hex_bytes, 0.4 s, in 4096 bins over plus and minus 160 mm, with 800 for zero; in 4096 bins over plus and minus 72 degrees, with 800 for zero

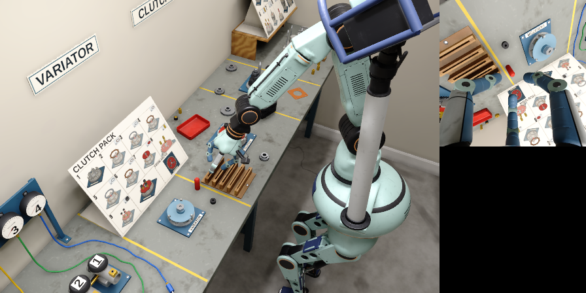R -11 952 864, -39 92 -7, -91 -40 -10, 44, tips 0 -30 146, 26 15 147, -26 15 147. Base. Camera 1111, 0 71 71, 100 0 0

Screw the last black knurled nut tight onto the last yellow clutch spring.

95E71DBE1A1D87F49EB0C800800800800800800800800800800800800
